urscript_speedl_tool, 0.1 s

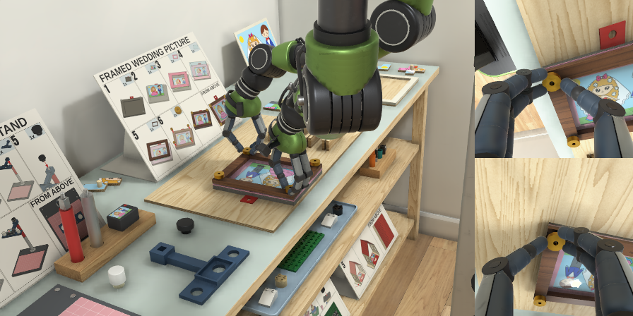R -25 632 1360, 0 100 0, 98 0 -20, 15, tips 0 -16 144, 12 13 145, -12 18 147. L 67 633 1148, 0 100 0, -62 0 78, 16, tips 0 17 145, 12 -17 146, -12 -15 146. Base. Camera 684, -3 44 90, 100 8 0

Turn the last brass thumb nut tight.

speedl(in_tool([-0.007, 0.004, -0.002, 0.00, -0.02, -0.09]), a=5) # right
rq_move(254) # right
set_thumb([0.000, -0.030, 0.012]) # right
set_index([0.000, 0.013, 0.010]) # right
set_middle([0.000, 0.035, 0.012]) # right
speedl(in_tool([0.002, -0.005, -0.001, -0.01, -0.01, -0.05]), a=5) # left
rq_move(254) # left
set_thumb([0.000, 0.033, 0.014]) # left
set_index([0.000, -0.029, 0.011]) # left
set_middle([0.000, -0.023, 0.007]) # left
set_base([0.000, 0.000, 0.00])
